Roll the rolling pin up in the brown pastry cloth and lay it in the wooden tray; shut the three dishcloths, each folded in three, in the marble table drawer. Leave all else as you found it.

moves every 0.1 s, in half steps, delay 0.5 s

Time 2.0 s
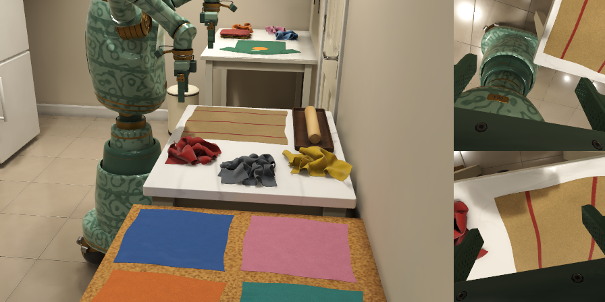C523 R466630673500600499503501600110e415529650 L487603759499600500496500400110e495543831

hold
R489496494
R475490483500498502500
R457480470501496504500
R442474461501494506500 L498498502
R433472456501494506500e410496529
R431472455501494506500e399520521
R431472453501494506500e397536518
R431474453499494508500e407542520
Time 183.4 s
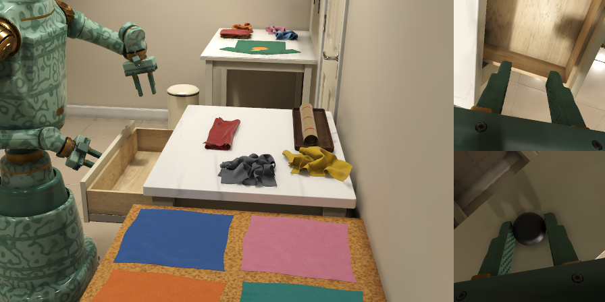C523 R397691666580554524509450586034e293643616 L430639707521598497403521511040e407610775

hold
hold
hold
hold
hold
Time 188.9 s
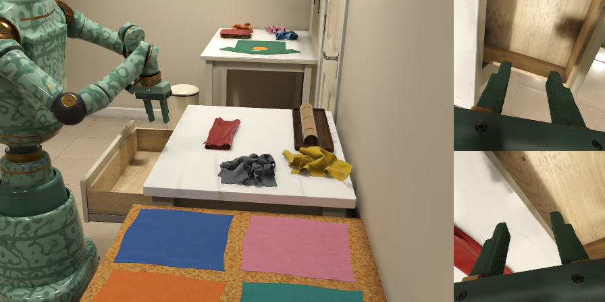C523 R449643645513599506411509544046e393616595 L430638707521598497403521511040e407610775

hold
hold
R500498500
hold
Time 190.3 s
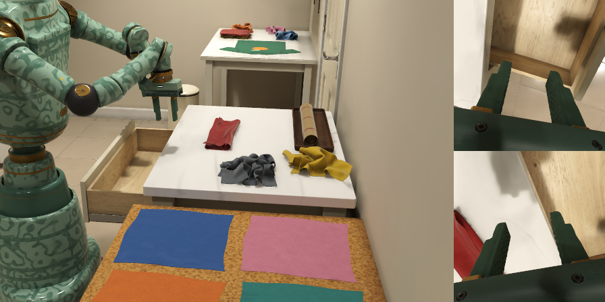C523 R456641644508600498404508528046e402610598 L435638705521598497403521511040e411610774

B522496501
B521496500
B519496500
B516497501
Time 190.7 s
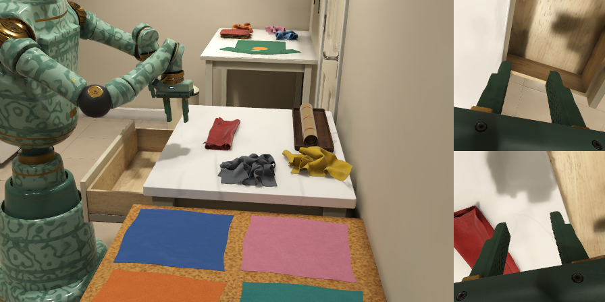C523 R465641642508600498404508528046e410610596 L444638702521598497403521510040e420610771

B514497501
B510498500
B506499500
hold
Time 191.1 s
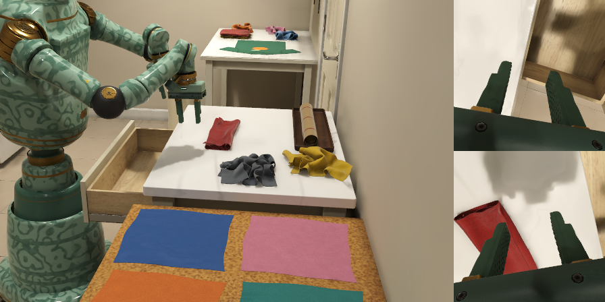C523 R474641639508600498404508528046e420610593 L453638700521598497403521510040e429610769

hold
hold
hold
hold
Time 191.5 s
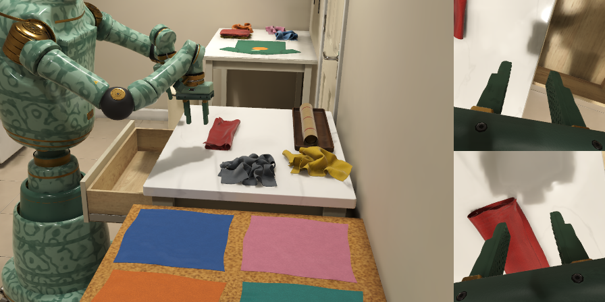C523 R480642638507600498404508527046e426610591 L459639698521598497403521510040e435610767

R503498505500498500497 L520500491500500502500e508494489
R508498510500496500500e507492507 L544500481501500504500e518488477
R516500511500494500500 L566500473501500504500
R518502513500492500500 L575502468499500506500
R516502515500492500500 L574504470499500506500
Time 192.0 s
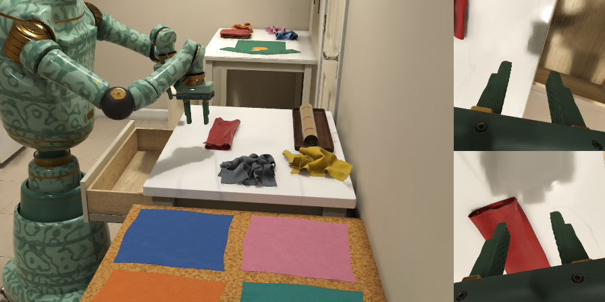C523 R480641638508600498404508527046e427610591 L458638698521598497403521510040e435610767

R514504513500492500496 L568506473501500504497
R514504511500492500500 L559510476501500504500
R515506509500492500500 L553512477501500506500e507508446
R513508506500492500500 L546512482499500506500
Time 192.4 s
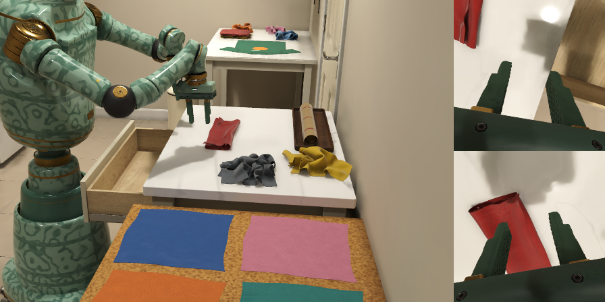C523 R482641639507600499403507525043e428609593 L467639695518598498402519510040e439609762

R511510506500492500497 L537516486499500504500
R510510504498492498500 L526518490501500504500
R508514503498492498500 L517522495501500504500
R506526501500496500500 L513530498500500502500
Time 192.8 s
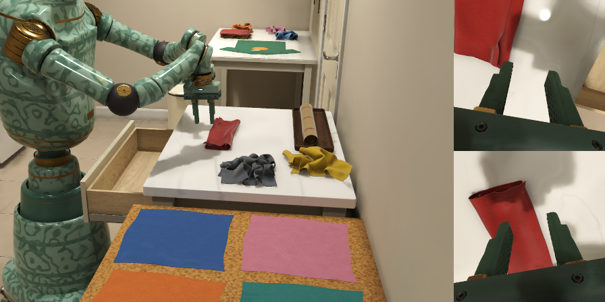C523 R486643642507600499402507518039e430609598 L483641689513599499401513510037e442609750

R506538501 L506540499
R504538501 L504538499
R502528500 L502528500
R500516500 L498516500
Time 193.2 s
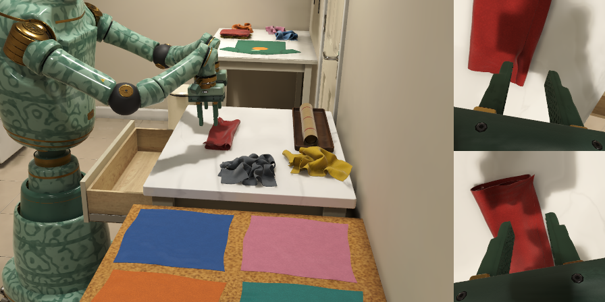C523 R489645643507600499401507512036e430610601 L491645685508600499401508510037e443610740

hold
hold
hold
hold
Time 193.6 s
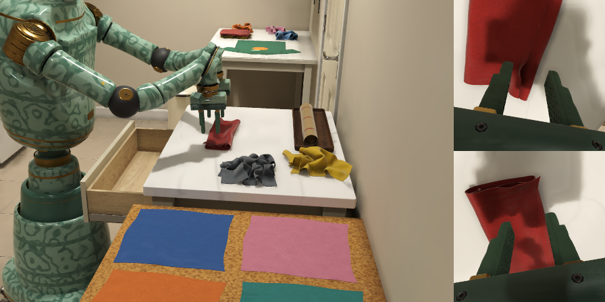C523 R490652644507600499401507510036e429613604 L493652685507600499401507510037e442613738

R498502500 L500502500
R498506500 L500506500
R498510500 L498510500
R496514499 L498512500
R496514501 L498514500
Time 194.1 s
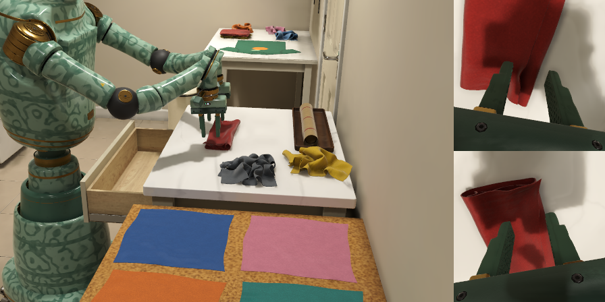C523 R490655643507600499401507510036e428614604 L493655685507600499401507510037e441614738

R498510502 L498512500
R498508500 L500508502
R498506500 L500504500
L498502500
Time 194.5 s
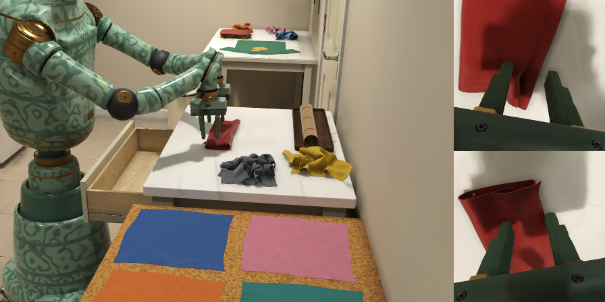C523 R490656643507600499401507510036e428615604 L493656685507600499401507510037e441615737

hold
hold
hold
hold
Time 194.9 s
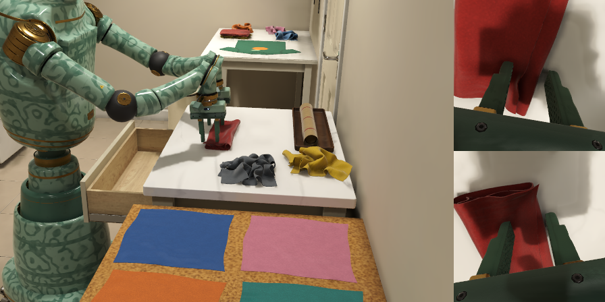C523 R490659643507600499401507510036e427616604 L493659685507600499401507510037e440616737

hold
R498502500 L500500500
R498504500 L500504500
R500504500 L500504500
R500504500 L500504500
R500504500 L498506500
R498506500 L498506500
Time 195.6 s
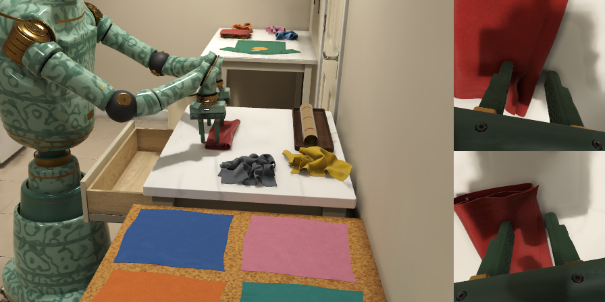C523 R490659643507600499401507510036e427616604 L493659685507600499401507510037e440616737

hold
hold
hold
R502500500500500500496 L500502500500500500495
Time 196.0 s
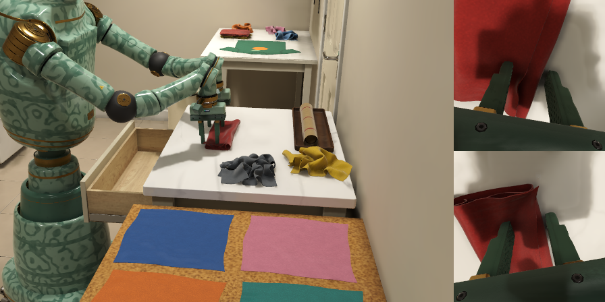C523 R490660643507600499401507510036e427617604 L493660685507600499401507510037e440616737

R504502501 L502504500
R504504501500500500496 L504504501500500500496
R504504499
R506504499500500500496 L506504499500500500496
hold
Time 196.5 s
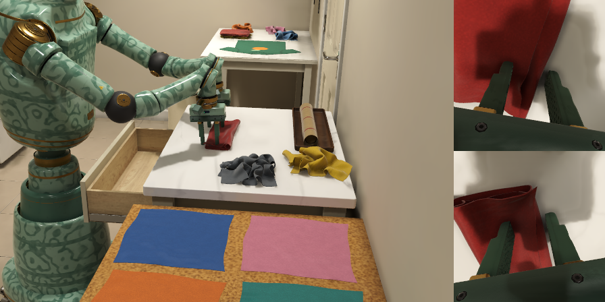C523 R489661643507600499401507510036e426617604 L493661685507600499401507510037e440616737

R504504499500500500496 L506504501500500500496
R505504497 L506504501
R505504497500500500496 L504506501502500500496
R506504499 L506504501
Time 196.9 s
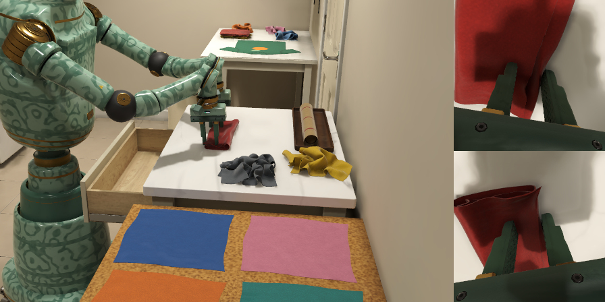C523 R490661643507600499401507510029e427616605 L494661685507600499401507511028e440616736

R504504499500500500496 L504504501500500500496
R504504499 L504506501
R504504499500500500496 L504504501500500500496
R506506499 L506504501
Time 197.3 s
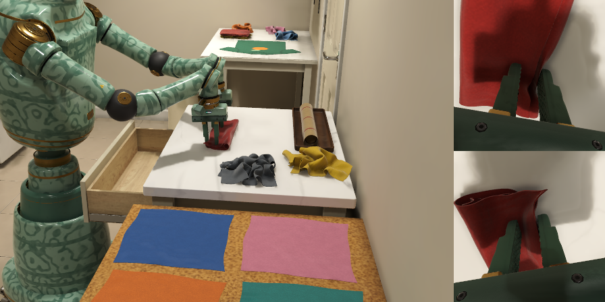C523 R491661643507600499401507510021e427616605 L495661684507600499401507511020e440616736

R504506499500500500497 L506506501500500500497
R505504497 L504506501
R505506497 L504508501
R506506499 L506506501502500502500
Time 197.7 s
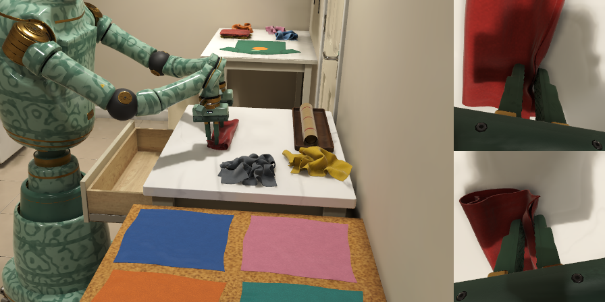C523 R492661643507600499401507510013e428615606 L496661684507600499401507511013e440615735

hold
hold
hold
L502506502
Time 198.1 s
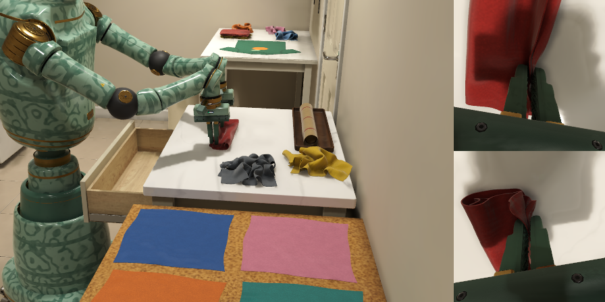C523 R493661643508600499401508510005e428615606 L497660684508600499401508511007e441615735

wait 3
R500494498 L500496502
R502482498 L500484502500498500500
R502466498500502502500 L498470502
R498454500500502502495 L493458503500500500495
R491454503500500500500 L487456502500500500500
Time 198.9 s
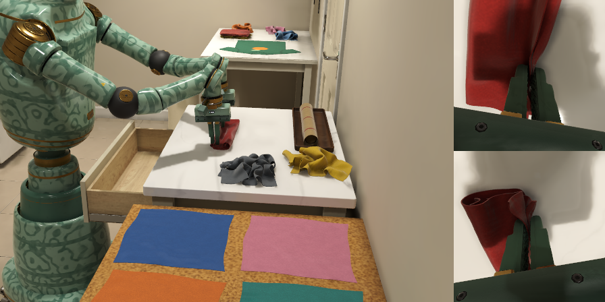C523 R494661643508600499401508510005e428614607 L497660684507600499401507511007e441614734

R487454502 L484456501
R482456501 L481456503
R475460502 L477458504
R471464503 L473464503
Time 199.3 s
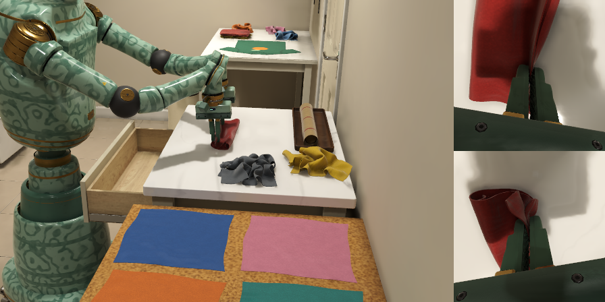C523 R494657643507600499401507511004e429613606 L497657684507600499401507510004e442613735

R469466503500500502500 L471468503
R465470502 L467470502
R463474504 L463472504500500502500
R461478503499500504500e502472466 L463476504
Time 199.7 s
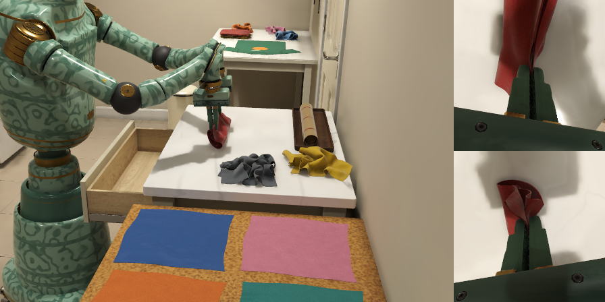C523 R492647643507600499401507511003e430610604 L494647685507600499401507510003e443610738

R463482502e502472468 L463482504
R469488503 L469488503500500502500
R477494502502500502500 L477492502
R487496502
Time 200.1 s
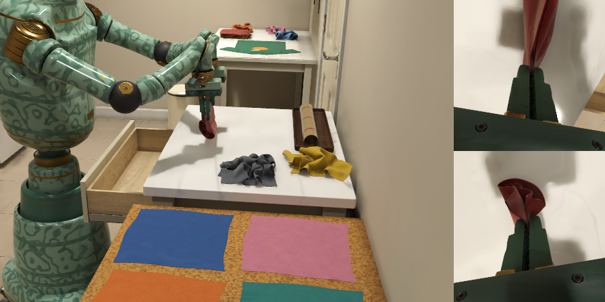C523 R485640644507600499401507511003e431608599 L488640686507600499401507510003e444607743

L496500499502500502500
hold
hold
L500498500
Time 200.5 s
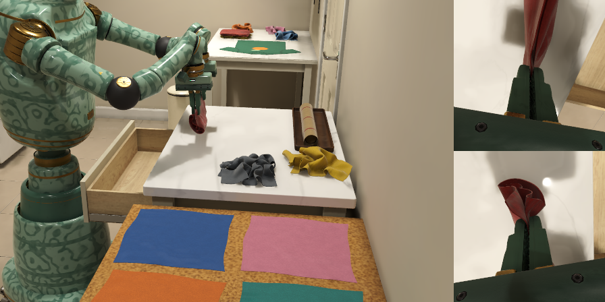C523 R478636645506600499401506511003e431603593 L480636686506600499401506510003e445604748

hold
R500498500 L500498500
L500498500
hold
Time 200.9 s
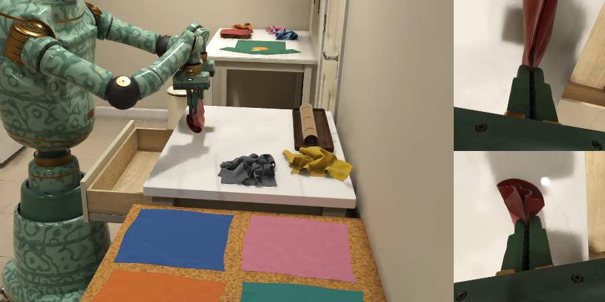C523 R476635645505600500401505511003e431603592 L479636686505600500401505510003e445603749

R498498502 L500498500
hold
hold
hold
hold
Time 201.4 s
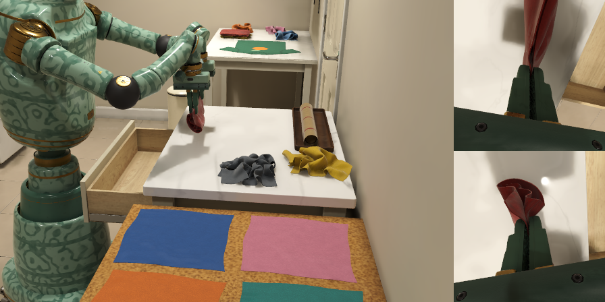C523 R476635645505600500401505511003e431602592 L479636686505600500401505510003e445602748

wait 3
R486500502 L484498501498500498500
R469500503500500498500 L467500502
R453500504499500496500 L453500504499500496500e492506521
R442500504499500496500 L444500504501500496500e492506525
R442502504499500496500 L442502506501500496500
R442504506499498496500 L442502504499500496500
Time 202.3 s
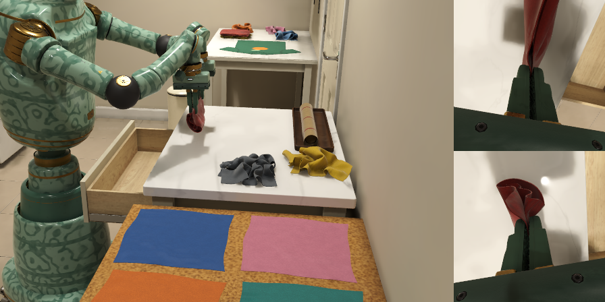C523 R476635645505600500401505511003e431602592 L479635686505600500401505510003e445602748

R442506506499498496500 L442504506499500496500
R444508504499500494500e489510484 L444508506499500494500
R444518504499500492500 L444518504499500492500
R444528504499500492500 L444530504500500490500e486526512
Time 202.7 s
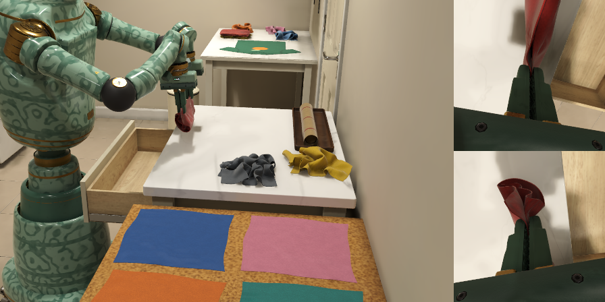C523 R465635646509600499401509511003e429602587 L468635687509600499401509510003e444603753

R453534504499500492500 L453536504500500490500e481536507
R462538506500500490500 L463540504500500490500e479538506
R473544503498500487500 L475544504500500490500e473544505
R482550501498500487500 L481550503500500488500
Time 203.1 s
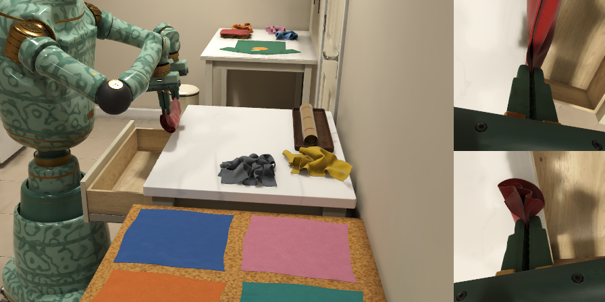C523 R453637648514599499401514510003e427603583 L456637689514599498401514510003e442603759

R487554502498500487500 L487554502500500486500
R491558503500500488500 L492560501498502486500
R496558501500500488500 L496560501498502487500
R500560500498500487500e451552502 L500560502500500488500
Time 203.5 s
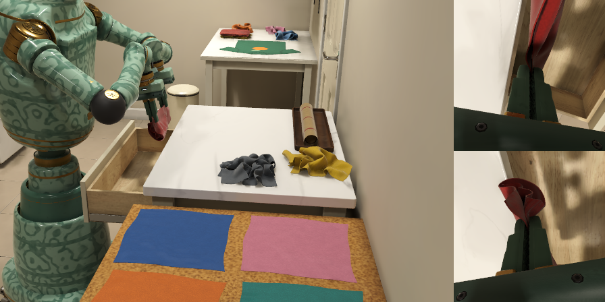C523 R444645649521598498403521510003e423610581 L446646690522598497403522510003e438610761

R502558498498500487500 L502558500500500488500
R504556499500500488500 L502556500498500489500
R504550501500500490500 L506552501497500491500
R506546501499500492500 L506546499499500492500
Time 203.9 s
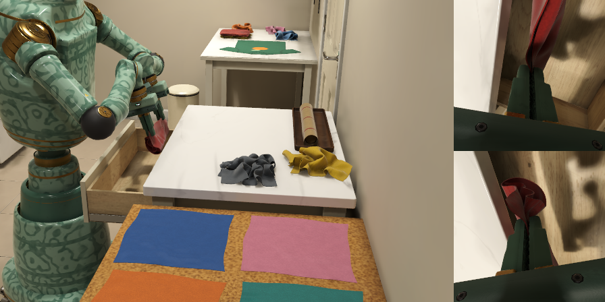C523 R441658649530595497405530510003e415621581 L444658690531595496405531510003e429622762

R506536499501500494500 L504536499499500492500
R504524499501500494500 L504524499
R502512500 L502512500498500498500
hold
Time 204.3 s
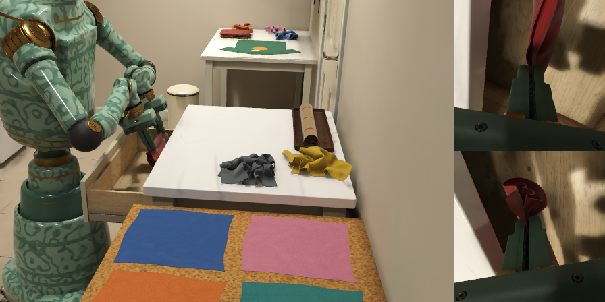C523 R442671649538592496408538509003e406630581 L444671690538592496408538509003e421630764

hold
hold
hold
hold
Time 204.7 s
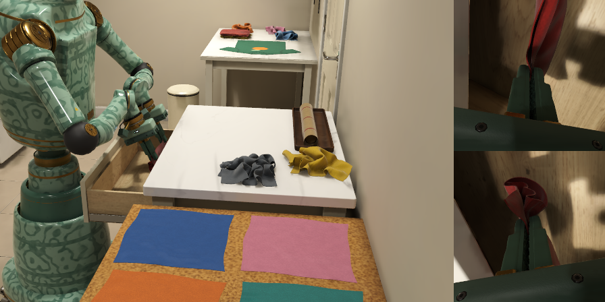C523 R443678649542591496410542509003e403632581 L446678690542591496410542509003e418632764

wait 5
R500502500 L500502500
R500506500 L502506500
R500508500 L502510500
R502510500 L500510500
R502510500 L500510500
R500510500 L500510500
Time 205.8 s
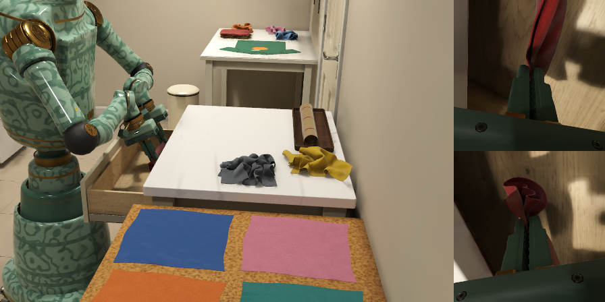C523 R443679649542591496410542509003e402632581 L446679690542590495410543509003e417632765

R498510500 L500510502
R500510500 L500510502502502500500
R500510500 L500510500
R498510500 L500510500
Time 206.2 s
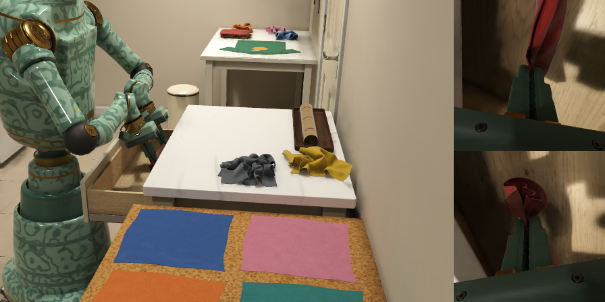C523 R444681649542591496410542509003e402632581 L446681690542590495410543509003e417632765

R498510500500500502500 L498510500
R498510500 L498510502500500502500
R498510502 L498510502
R498510502500500502500 L498510502
